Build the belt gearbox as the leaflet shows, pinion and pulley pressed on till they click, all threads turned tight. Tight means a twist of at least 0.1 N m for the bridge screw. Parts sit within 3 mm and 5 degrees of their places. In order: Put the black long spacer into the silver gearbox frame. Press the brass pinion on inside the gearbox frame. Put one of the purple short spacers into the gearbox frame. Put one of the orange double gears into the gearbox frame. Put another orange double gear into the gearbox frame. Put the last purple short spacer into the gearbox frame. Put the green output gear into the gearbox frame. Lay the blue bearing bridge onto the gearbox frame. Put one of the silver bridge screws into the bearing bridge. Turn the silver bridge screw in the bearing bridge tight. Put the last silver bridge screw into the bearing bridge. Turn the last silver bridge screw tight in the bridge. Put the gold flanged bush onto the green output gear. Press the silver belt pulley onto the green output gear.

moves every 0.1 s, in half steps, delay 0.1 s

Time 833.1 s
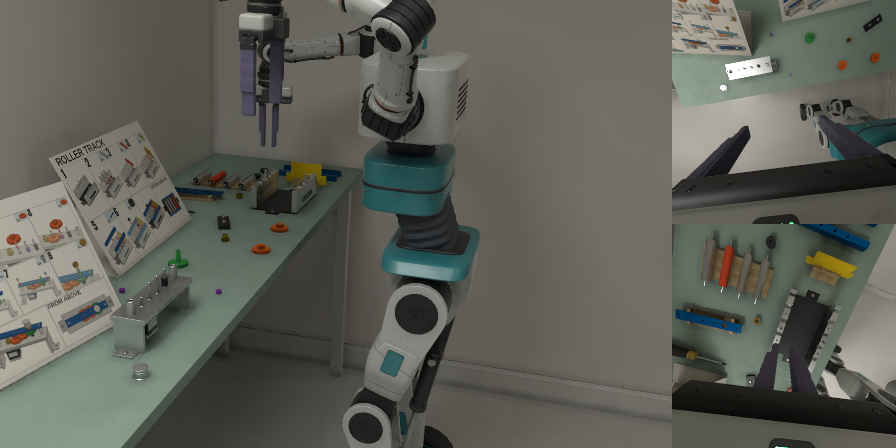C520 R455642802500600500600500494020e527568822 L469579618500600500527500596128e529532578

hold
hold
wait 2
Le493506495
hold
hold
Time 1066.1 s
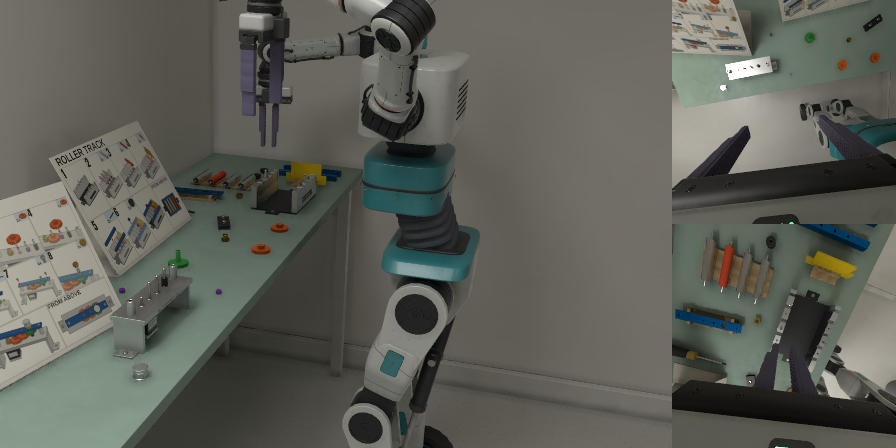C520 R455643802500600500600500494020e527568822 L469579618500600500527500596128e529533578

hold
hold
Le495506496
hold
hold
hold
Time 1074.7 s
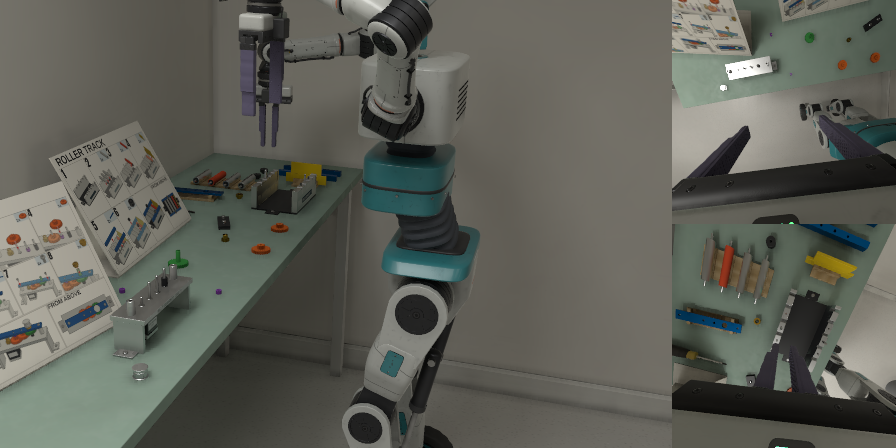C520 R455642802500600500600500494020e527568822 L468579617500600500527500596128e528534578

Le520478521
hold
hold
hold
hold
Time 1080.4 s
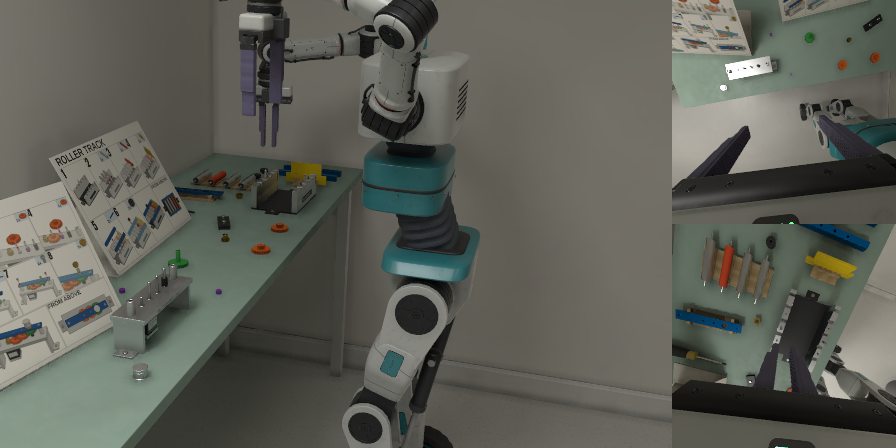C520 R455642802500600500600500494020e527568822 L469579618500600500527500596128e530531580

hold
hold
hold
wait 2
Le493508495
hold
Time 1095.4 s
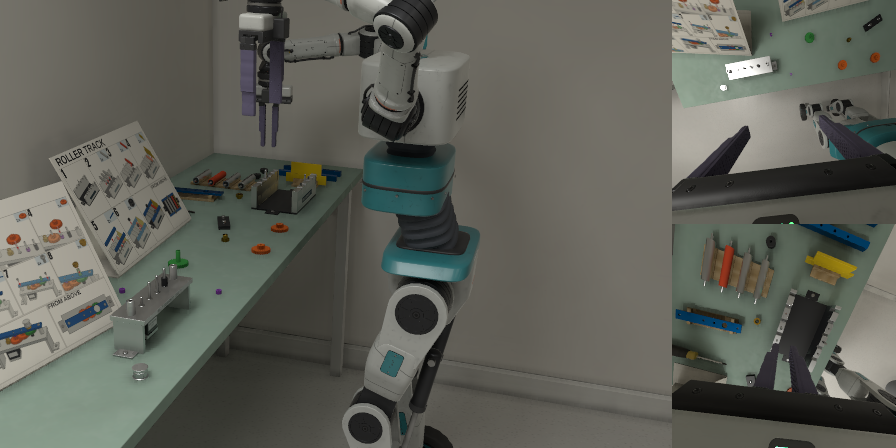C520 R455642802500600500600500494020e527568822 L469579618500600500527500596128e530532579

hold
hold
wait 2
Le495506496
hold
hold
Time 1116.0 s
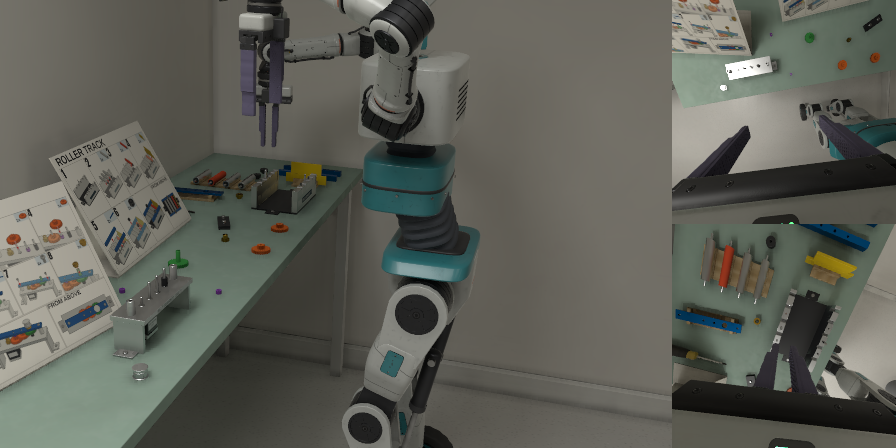C520 R455642802500600500600500494020e528568822 L469579618500600500527500596128e529533578

hold
hold
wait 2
Le514482514
Le527468525
Le522474521
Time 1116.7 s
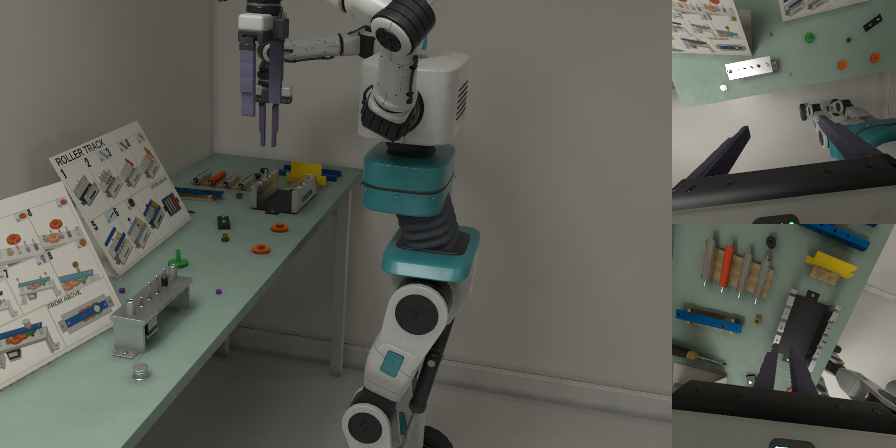C520 R455642802500600500600500494020e528568822 L468579617500600500527500596128e529532579

hold
hold
hold
hold
hold
Le494510493
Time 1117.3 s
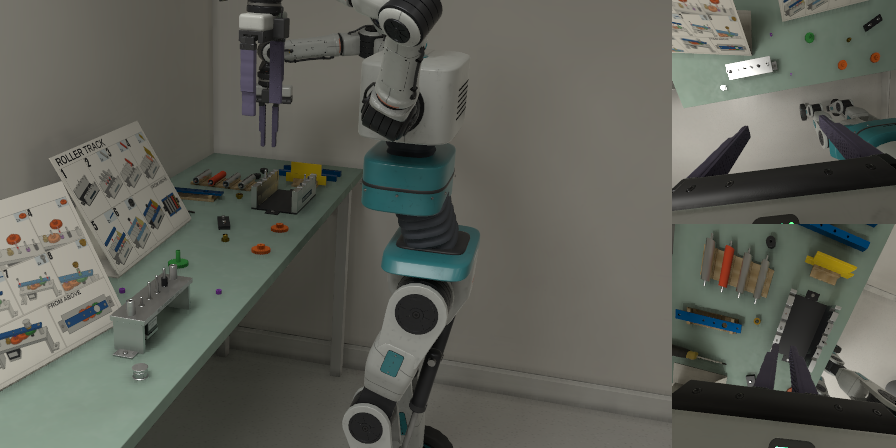C520 R455642802500600500600500494020e527568822 L469579618500600500527500596128e532529581

hold
hold
hold
hold
hold
Le494506493
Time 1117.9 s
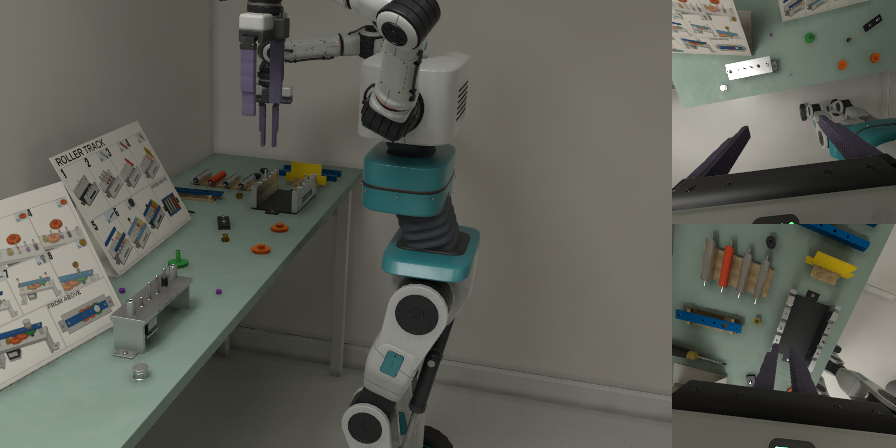C520 R455642802500600500600500494020e528568822 L468579618500600500527500596128e531530581

hold
hold
hold
hold
Le494506493
hold
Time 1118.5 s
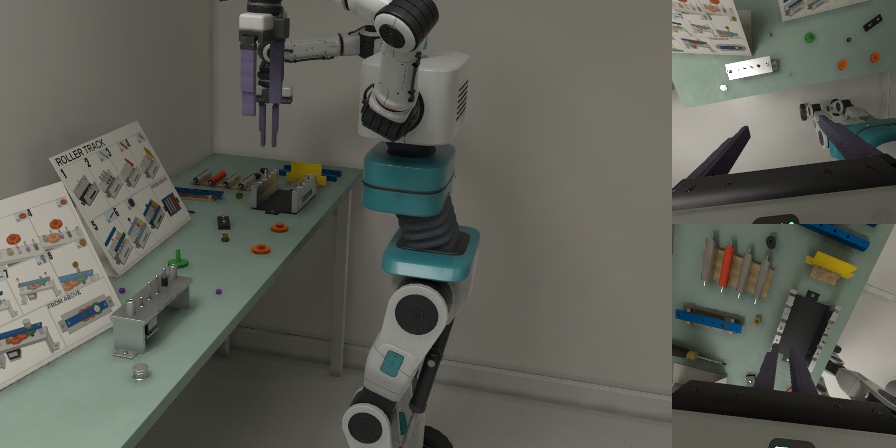C520 R455642802500600500600500494020e527568822 L469579618500600500527500596128e530531580

hold
hold
Le495506496
hold
Le493508495
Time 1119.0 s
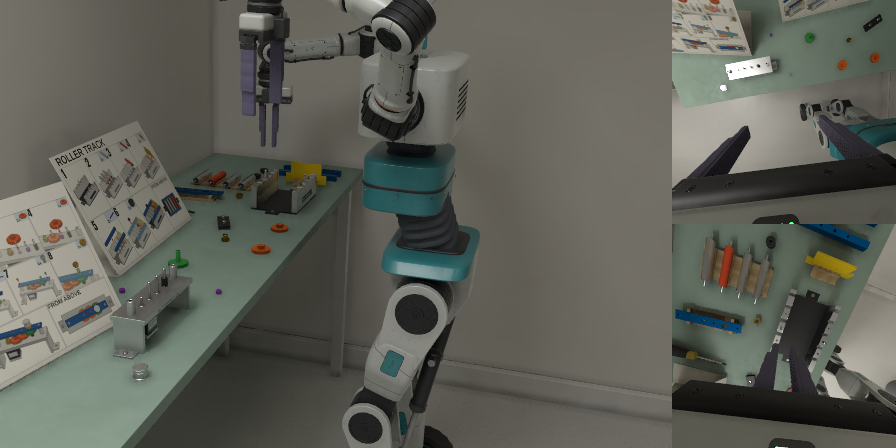C520 R455643802500600500600500494020e527568822 L469579618500600500527500596128e529532579

hold
hold
hold
hold
Le495504496
hold
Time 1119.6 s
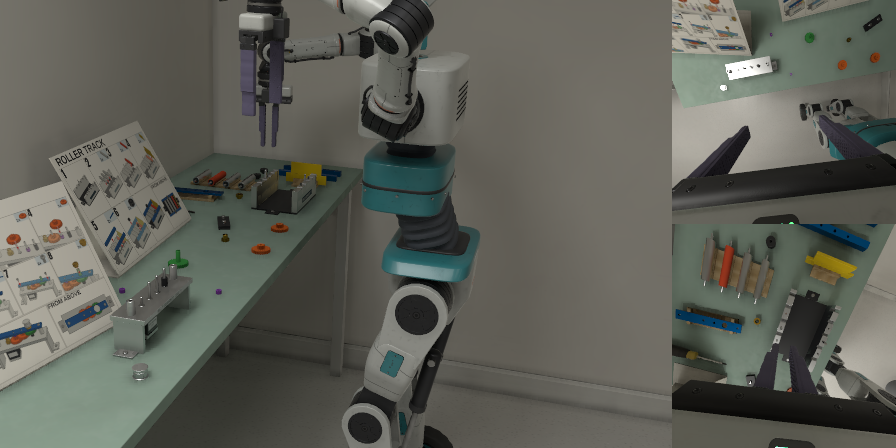C520 R455642802500600500600500494020e528568822 L469579618500600500527500596128e528533578

hold
hold
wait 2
Le514484514
Le527470525
Le524474522
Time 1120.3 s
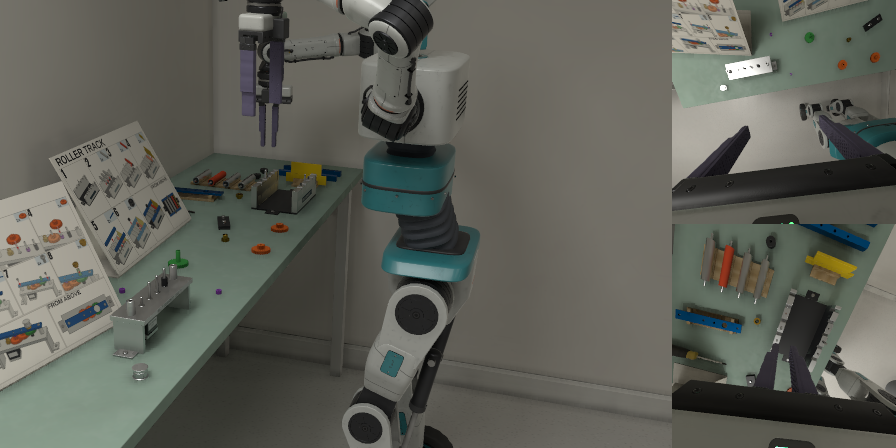C520 R455642802500600500600500494020e527568822 L468579617500600500527500596128e529533579

hold
hold
hold
hold
hold
Le494508493
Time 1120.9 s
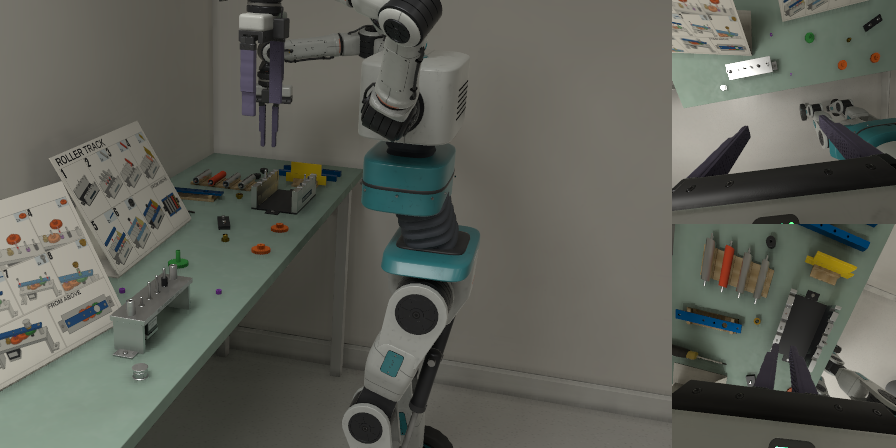C520 R455642802500600500600500494020e527568822 L469579618500600500527500596128e532529581

hold
hold
hold
hold
hold
Le492508493
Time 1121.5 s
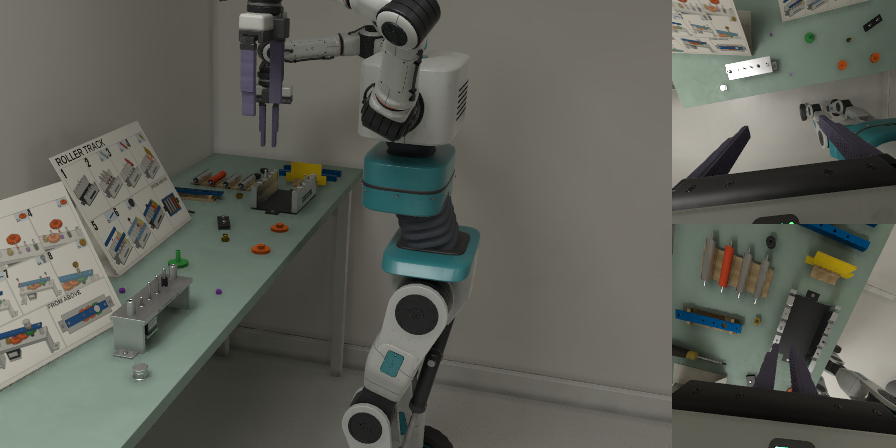C520 R455642802500600500600500494020e528568822 L468579618500600500527500596128e531530581

hold
hold
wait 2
Le495504496
hold
Le493506495
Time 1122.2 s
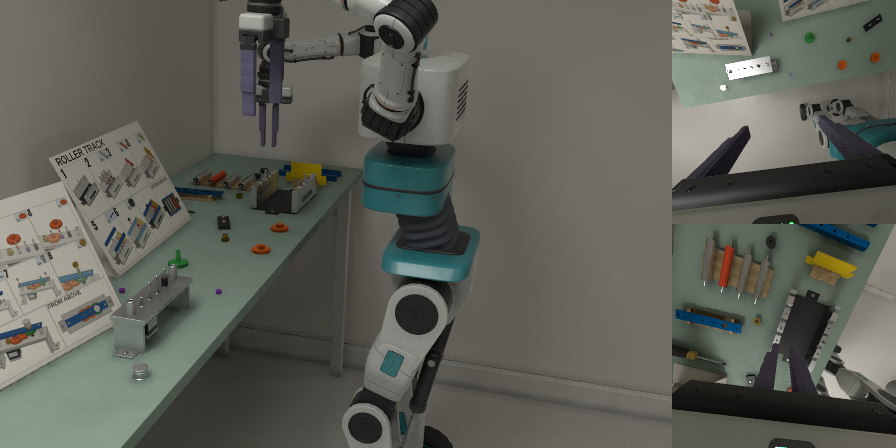C520 R455642802500600500600500494020e527568822 L469579618500600500527500596128e530532579

hold
hold
hold
hold
Le495506496
hold
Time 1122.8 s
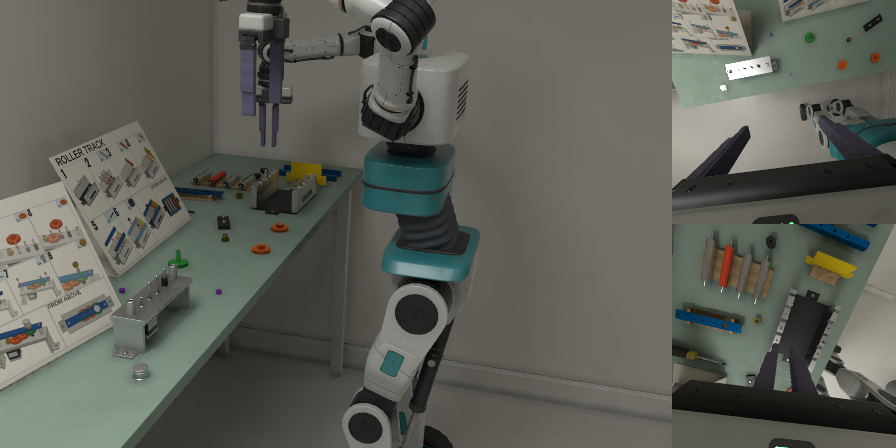C520 R455642802500600500600500494020e527568822 L468579618500600500527500596128e529533579

hold
hold
hold
Le495504496
hold
hold
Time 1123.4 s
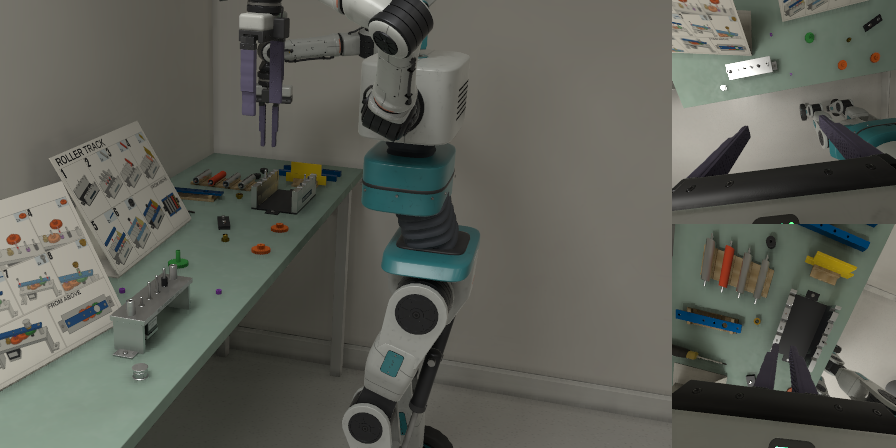C520 R455642802500600500600500494020e527568822 L468578618500600500527500596128e528534578

hold
hold
Le506494507
Le519478518
Le525472525
hold
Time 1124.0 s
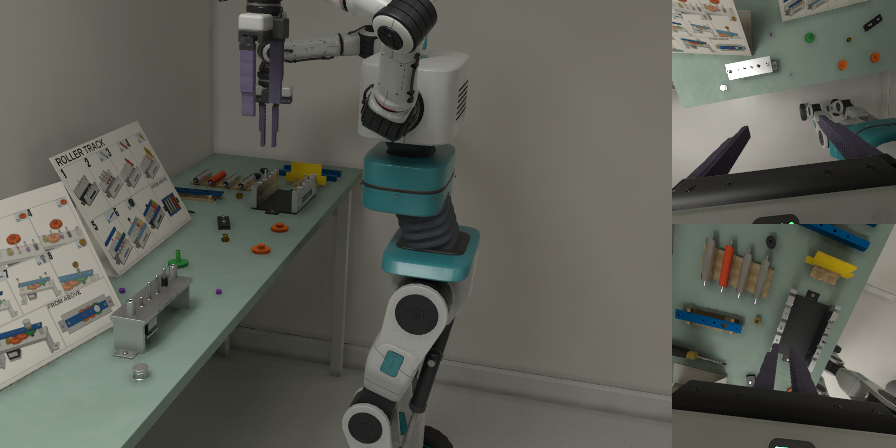C520 R455642802500600500600500494020e527568822 L468579617500600500527500596128e530532579

Le508492507
hold
hold
hold
hold
Le494508493
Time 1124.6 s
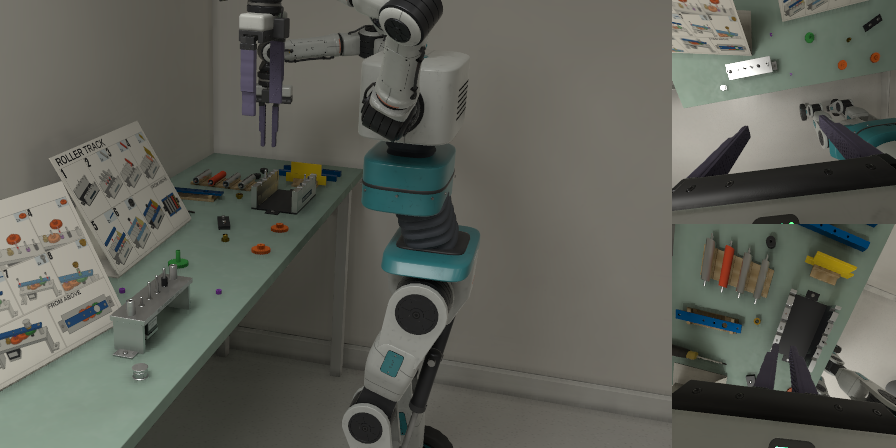C520 R455642802500600500600500494020e527568822 L469579618500600500527500596128e532529582

hold
hold
hold
hold
Le494506493
hold
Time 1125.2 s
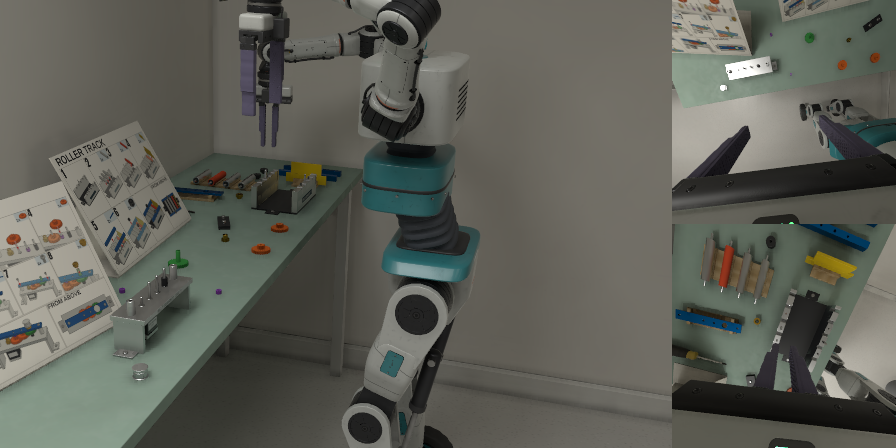C520 R455642802500600500600500494020e528568822 L468579618500600500527500596128e531530581

Le494508493
hold
hold
hold
hold
Le493506495
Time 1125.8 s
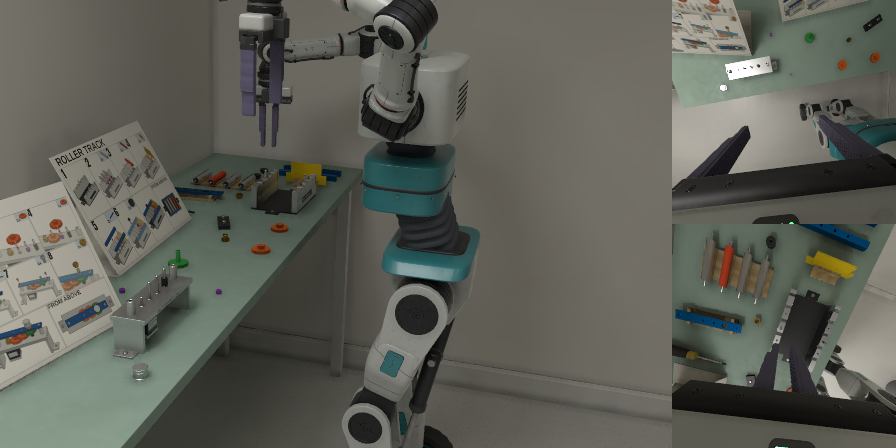C520 R455642802500600500600500494020e528568822 L469579618500600500527500596128e530532579

hold
hold
hold
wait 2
Le494508493
hold
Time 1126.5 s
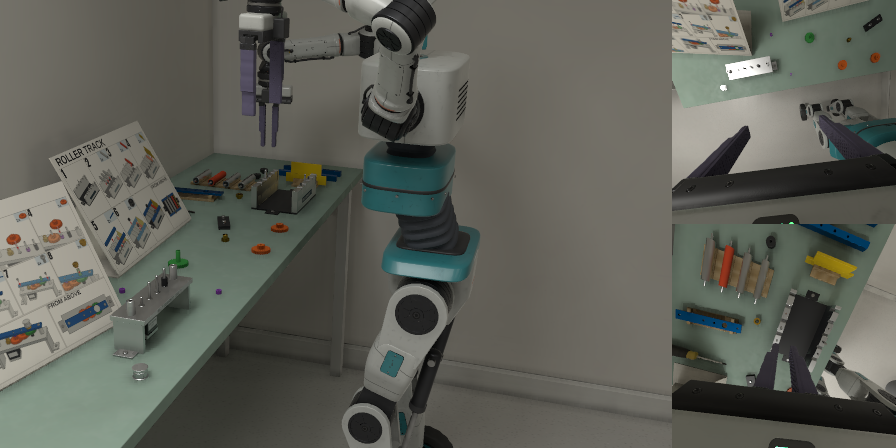C520 R455642802500600500600500494020e528568822 L468579618500600500527500596128e529532579

hold
hold
hold
hold
Le493506495
hold
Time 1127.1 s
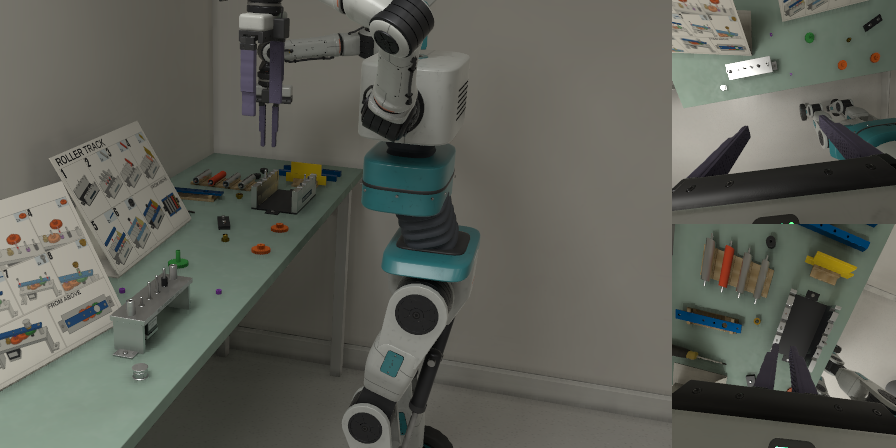C520 R455642802500600500600500494020e528568822 L469579618500600500527500596128e529533578

hold
hold
hold
Le506492507
Le519478518
Le525472525
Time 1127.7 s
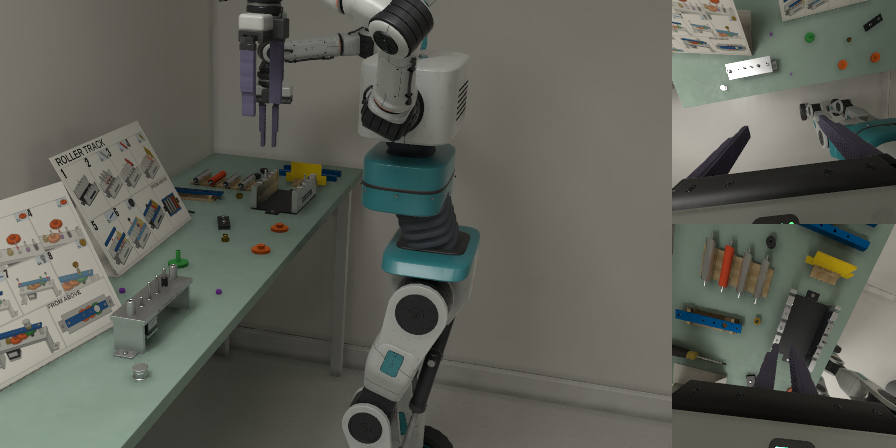C520 R455642802500600500600500494020e527568822 L468579617500600500527500596128e528533578

Le519478518
hold
hold
hold
hold
hold
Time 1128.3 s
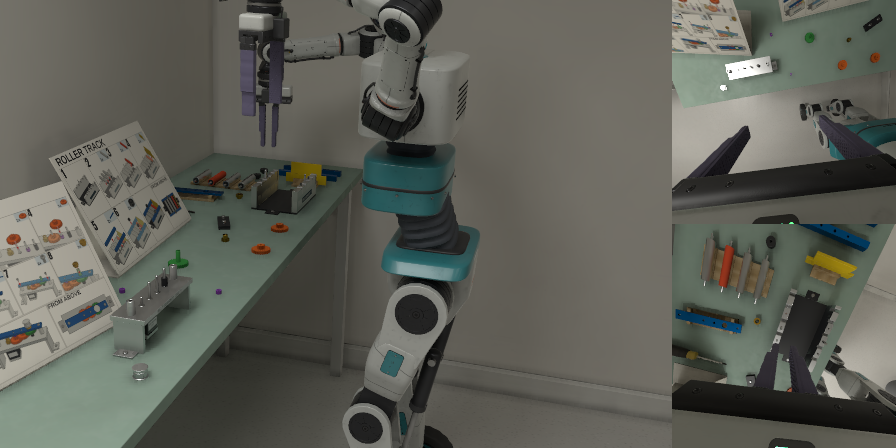C520 R455642802500600500600500494020e527568822 L468579618500600500527500596128e532529581

hold
Le494508493
hold
hold
hold
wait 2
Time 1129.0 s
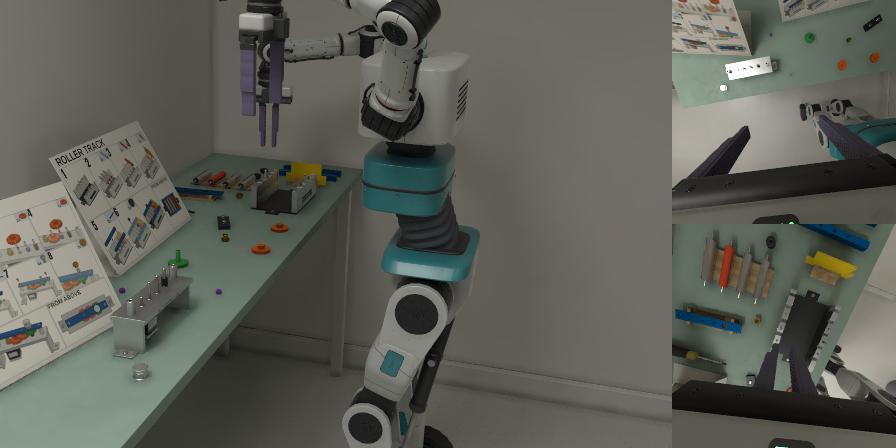C520 R455642802500600500600500494020e527568822 L468579618500600500527500596128e531530581

Le494508493
hold
hold
hold
hold
Le493506495
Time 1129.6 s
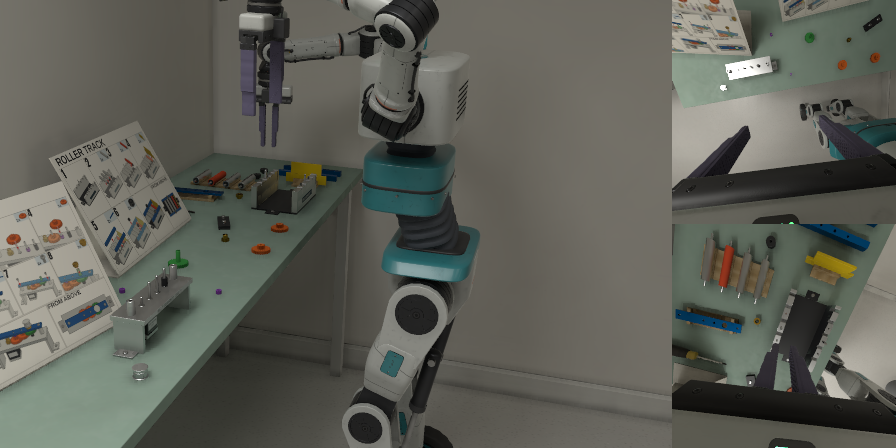C520 R455642802500600500600500494020e527568822 L469579618500600500527500596128e530531580

hold
Le494506493
hold
hold
hold
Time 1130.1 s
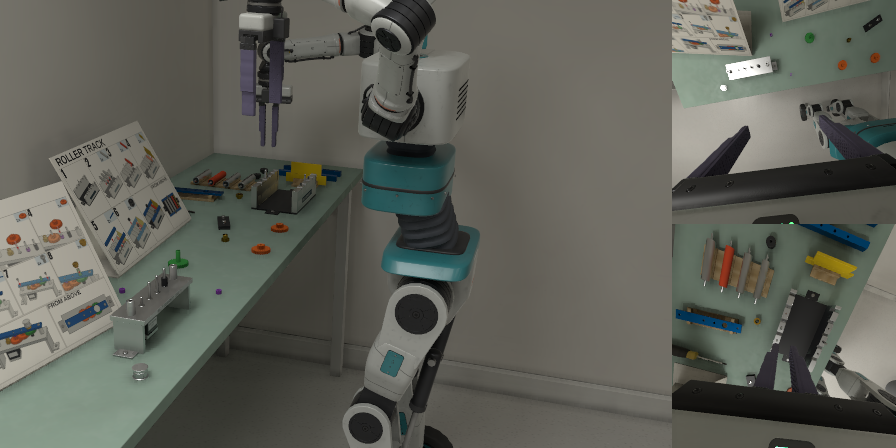C520 R455642802500600500600500494020e527568822 L468579618500600500527500596128e529532578

hold
hold
Le493508495
hold
hold
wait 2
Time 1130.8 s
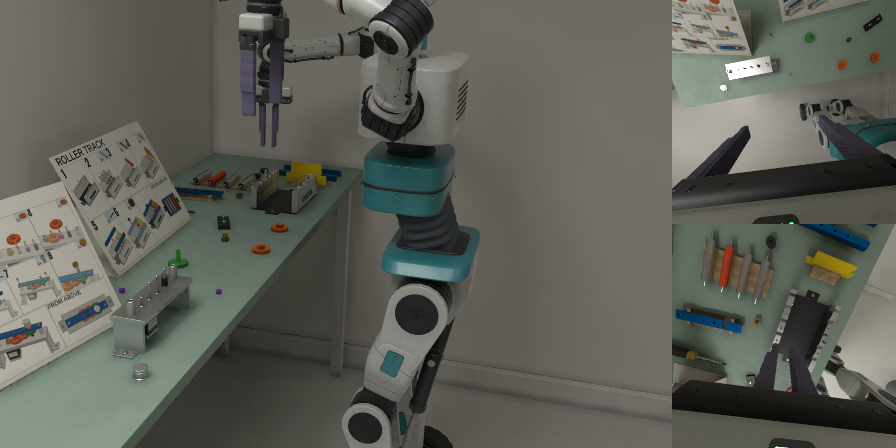C520 R455642802500600500600500494020e527568822 L469579618500600500527500596128e528534578

hold
hold
Le493506495
hold
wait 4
Le513486511
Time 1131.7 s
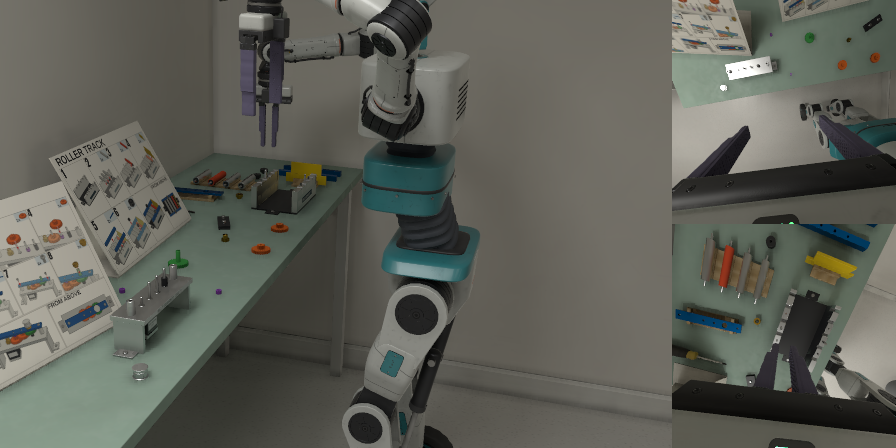C520 R455642802500600500600500494020e527568822 L468579618500600500527500596128e528534577

Le525472525
Le525472525
hold
hold
hold
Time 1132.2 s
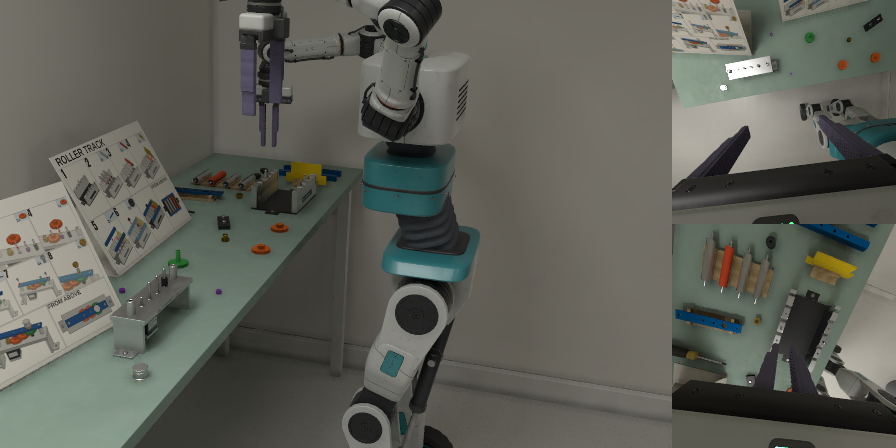C520 R455642802500600500600500494020e528568822 L469578618500600500527500596128e532529581

hold
hold
Le494506493
hold
hold
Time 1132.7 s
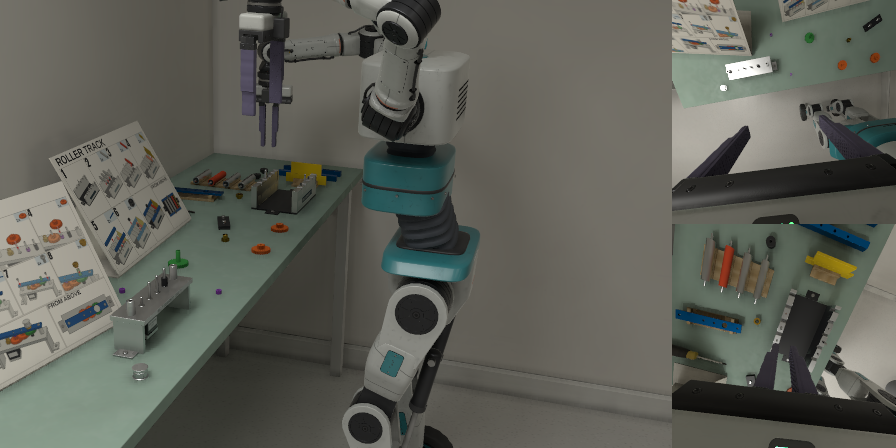C520 R455642802500600500600500494020e527568822 L468579618500600500527500596128e531530581

hold
hold
hold
Le495506496
hold
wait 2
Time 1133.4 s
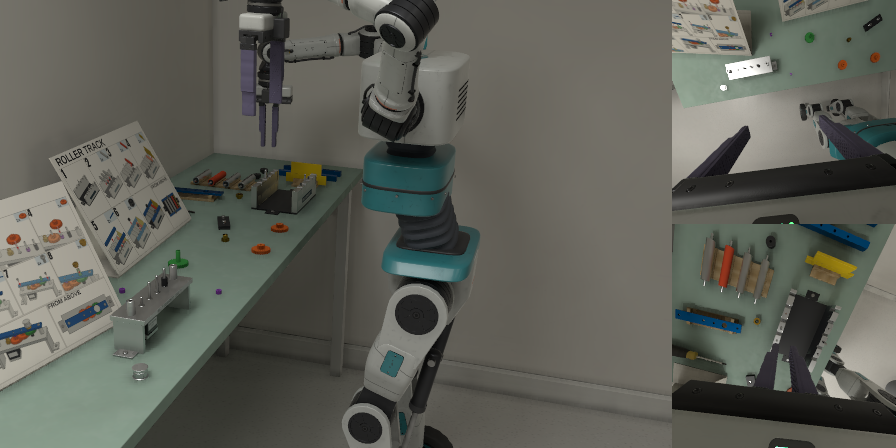C520 R455643802500600500600500494020e528568822 L469579618500600500527500596128e531531580

Le495504496
hold
Le494508493
hold
hold
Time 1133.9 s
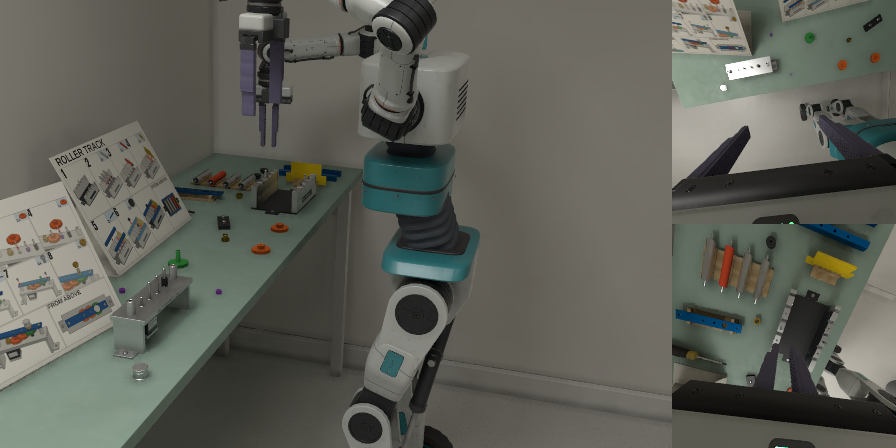C520 R455642802500600500600500494020e527568822 L468579618500600500527500596128e530532579

hold
hold
Le493506495
hold
hold
hold
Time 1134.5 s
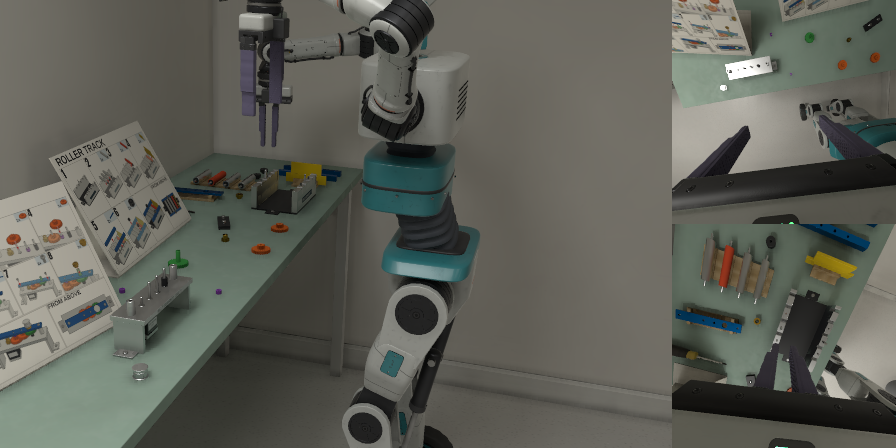C520 R455642802500600500600500494020e528568822 L469579618500600500527500596128e529533578

hold
hold
Le493508495
hold
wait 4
Le510488508
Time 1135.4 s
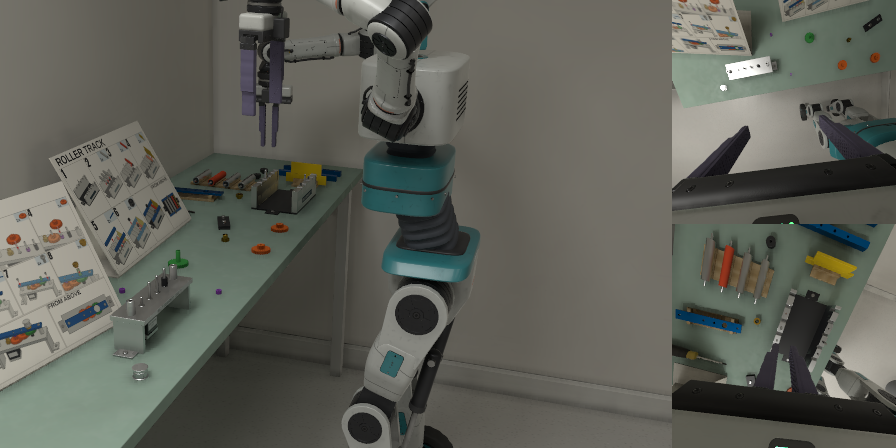C520 R455642802500600500600500494020e528568822 L469579618500600500527500596128e528534577

Le522472521
Le525472525
hold
hold
hold
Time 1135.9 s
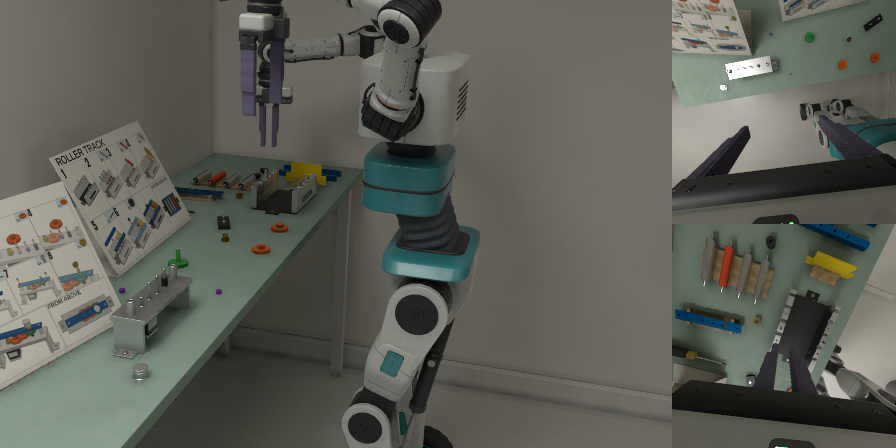C520 R455643802500600500600500494020e528568822 L469579618500600500527500596128e532530581

hold
hold
Le496506494
hold
hold
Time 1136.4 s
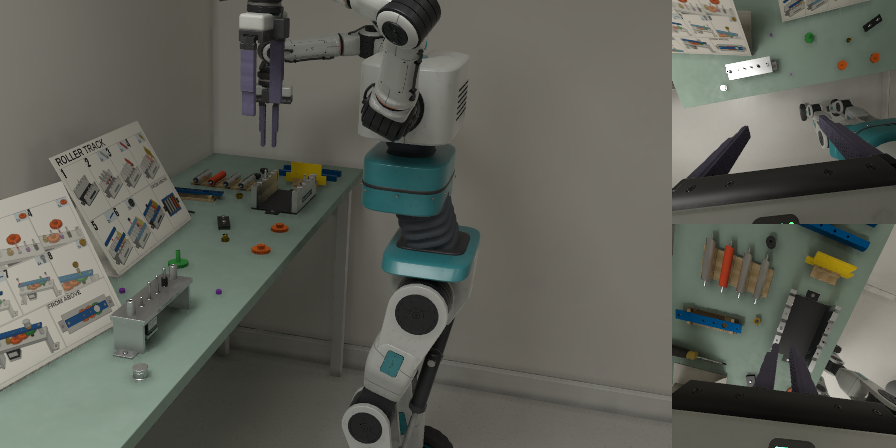C520 R455642802500600500600500494020e528568822 L468579618500600500527500596128e531530581

hold
hold
hold
Le492508493
hold
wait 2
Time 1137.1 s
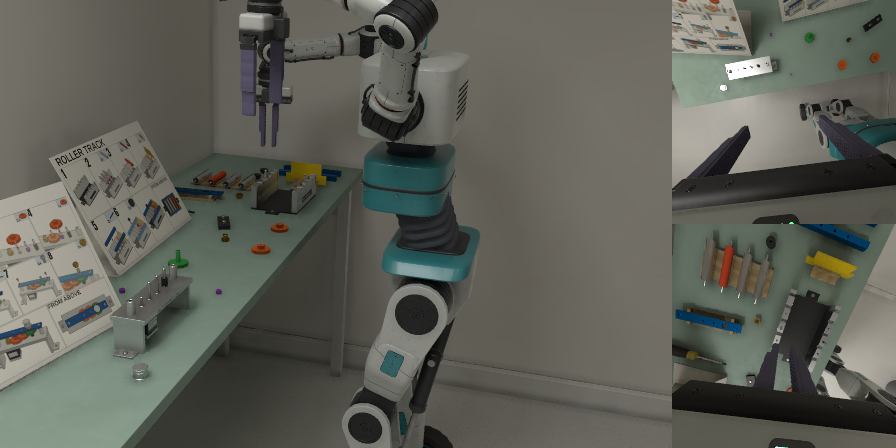C520 R455642802500600500600500494020e528568822 L469579618500600500527500596128e530531580

hold
hold
Le494508493
hold
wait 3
Le495504496
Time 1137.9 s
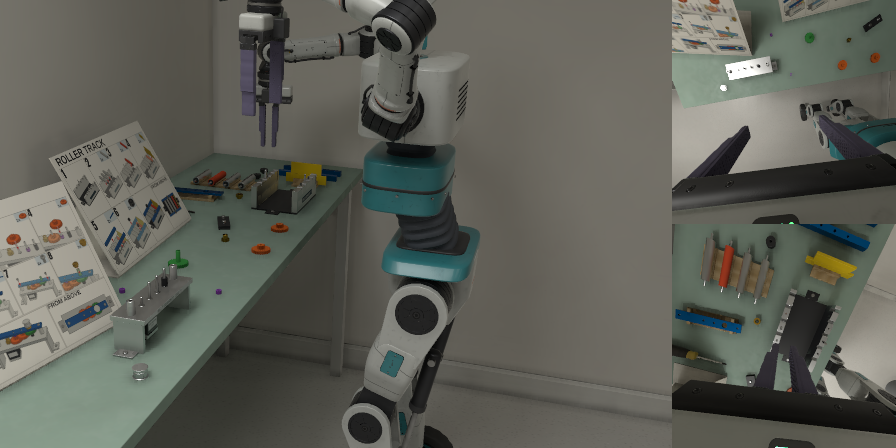C520 R455642802500600500600500494020e528568822 L468579618500600500527500596128e529532579

hold
hold
hold
Le495506496
hold
hold
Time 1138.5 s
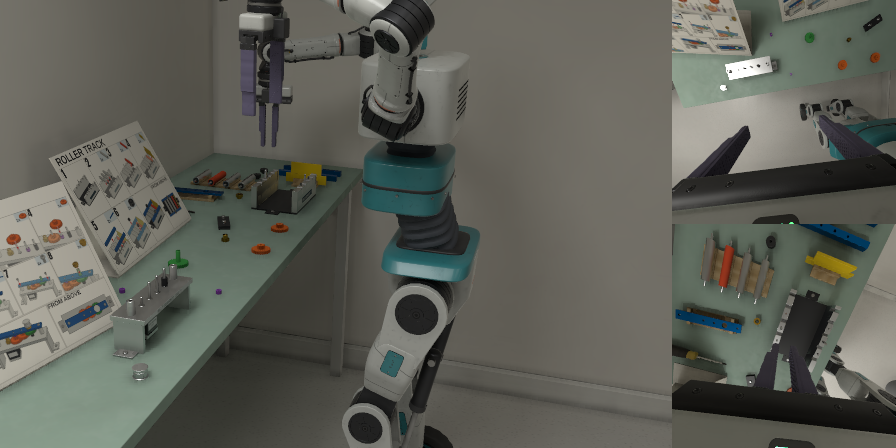C520 R455642802500600500600500494020e527568822 L469579618500600500527500596128e528534578

hold
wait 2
Le511486511
Le523472524
Le524474522
hold
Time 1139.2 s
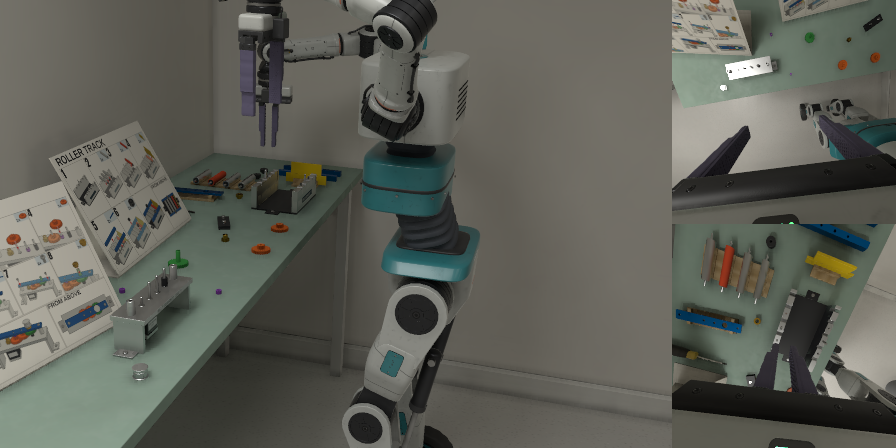C520 R455642802500600500600500494020e527568822 L468579617500600500527500596128e531531580

hold
hold
hold
hold
hold
Le493506495
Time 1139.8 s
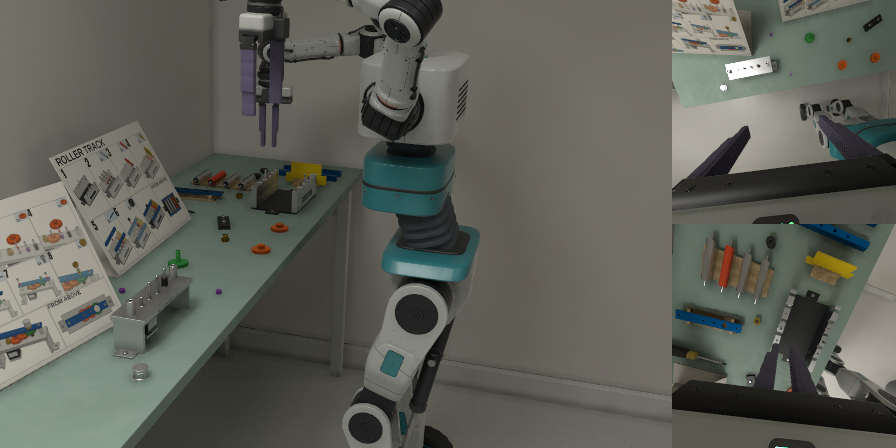C520 R455642802500600500600500494020e527568822 L469579618500600500527500596128e532529581

hold
hold
hold
hold
Le496506494
hold
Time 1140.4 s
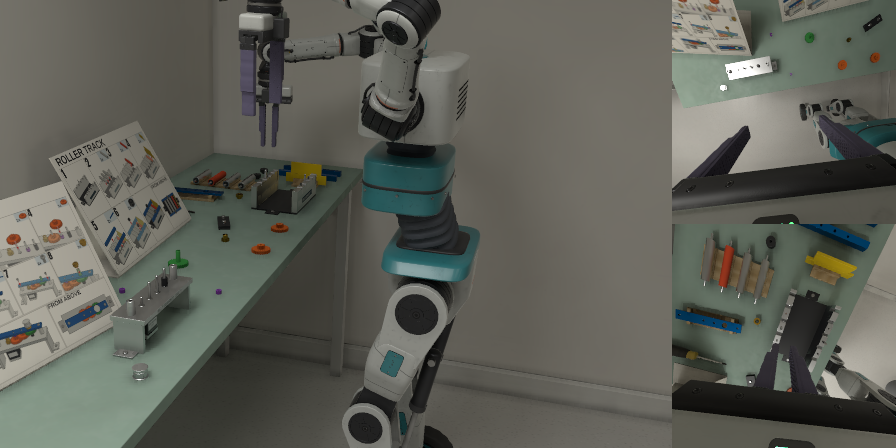C520 R455642802500600500600500494020e527568822 L468579618500600500527500596128e531530581

Le494508493
hold
hold
hold
hold
Le495504496
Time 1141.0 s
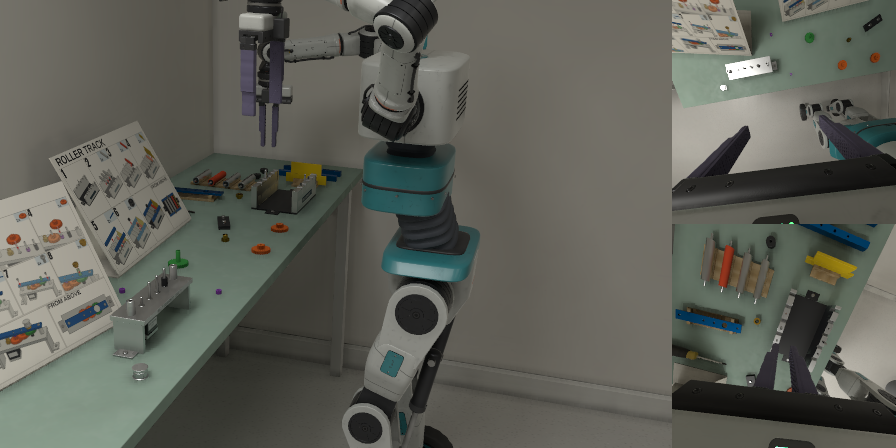C520 R455642802500600500600500494020e527568822 L469579618500600500527500596128e530532579

hold
hold
hold
hold
Le493508495
hold
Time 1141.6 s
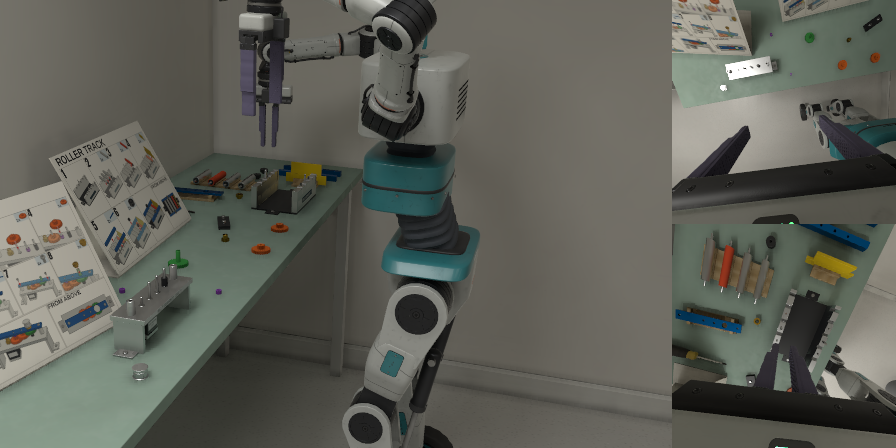C520 R455642802500600500600500494020e527568822 L469579618500600500527500596128e530532579

hold
hold
hold
Le495504496
hold
hold
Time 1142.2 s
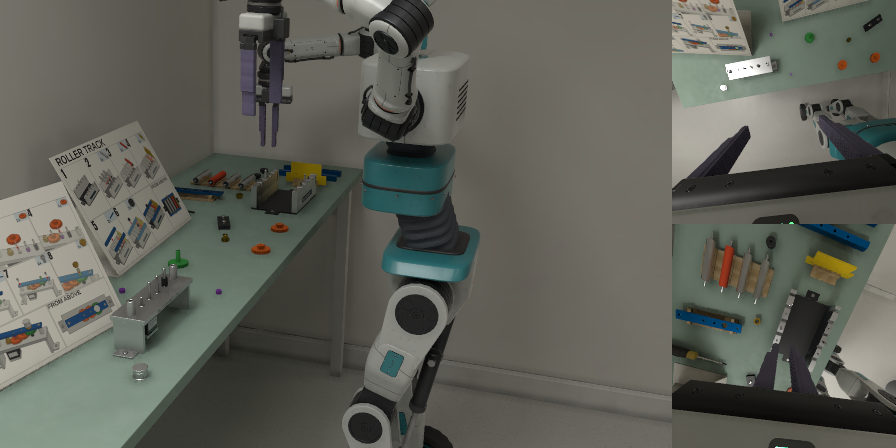C520 R455642802500600500600500494020e528568822 L469578618500600500527500596128e528533578

Le495506496
hold
hold
hold
Le505494504
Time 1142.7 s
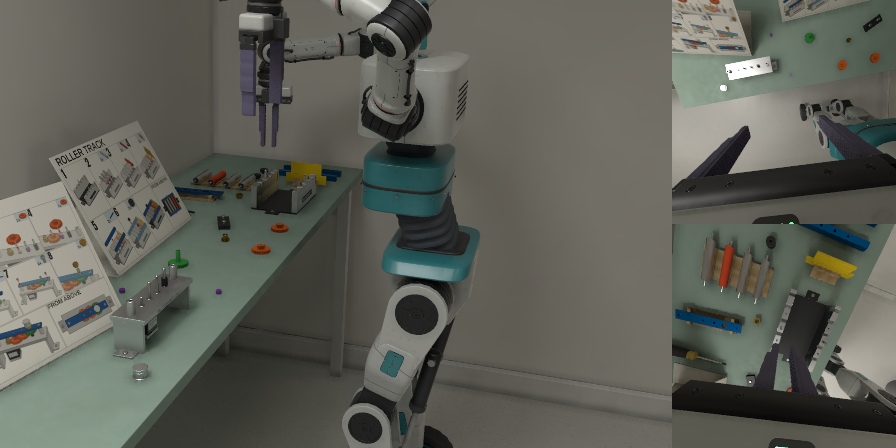C520 R455642802500600500600500494020e527568822 L468579618500600500527500596128e528534577

Le516482515
Le525472525
Le522474521
hold
hold
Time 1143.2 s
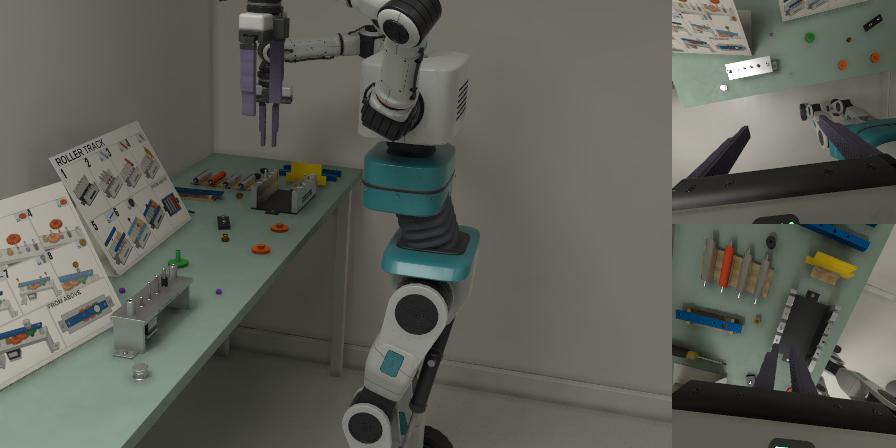C520 R455642802500600500600500494020e527568822 L469578618500600500527500596128e532530581

hold
hold
hold
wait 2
Le494508493
hold
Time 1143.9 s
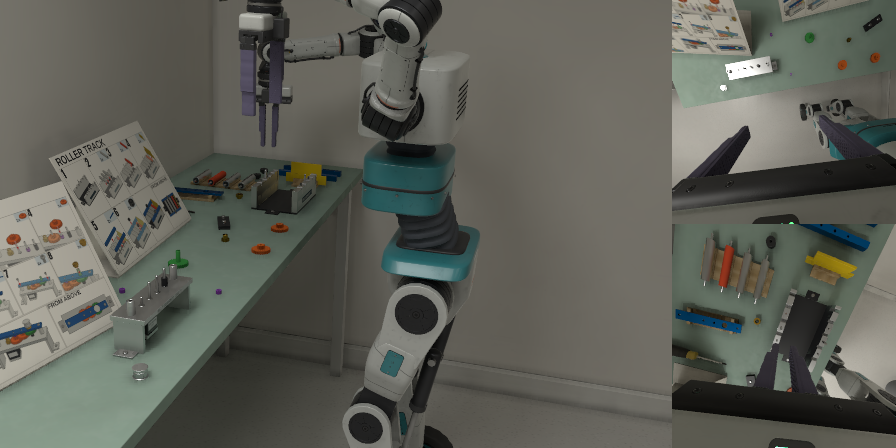C520 R455642802500600500600500494020e527568822 L469579618500600500527500596128e532529581

hold
hold
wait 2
Le494508493
hold
hold
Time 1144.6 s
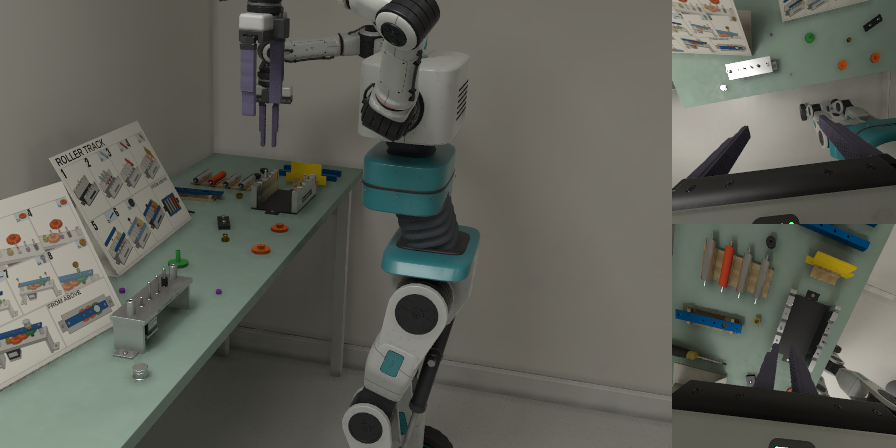C520 R455642802500600500600500494020e527568822 L469579618500600500527500596128e531531580

hold
hold
Le495504496
hold
Le493508495
hold
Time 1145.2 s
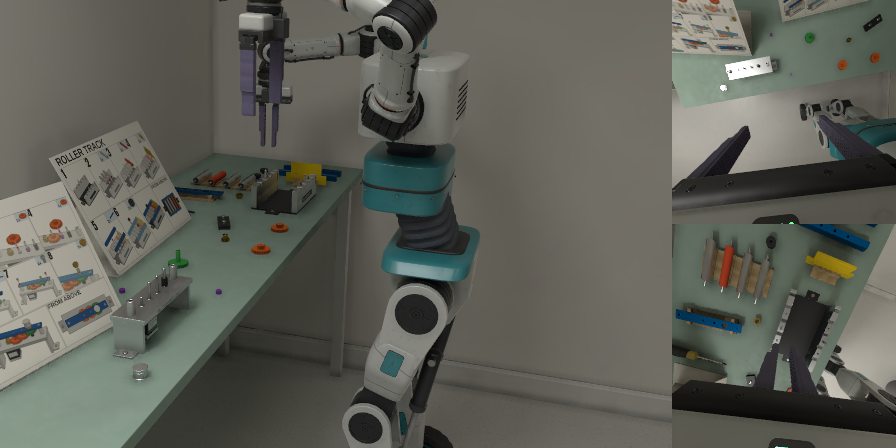C520 R455642802500600500600500494020e527568822 L468579617500600500527500596128e530532579

hold
hold
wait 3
Le494506493
hold
hold
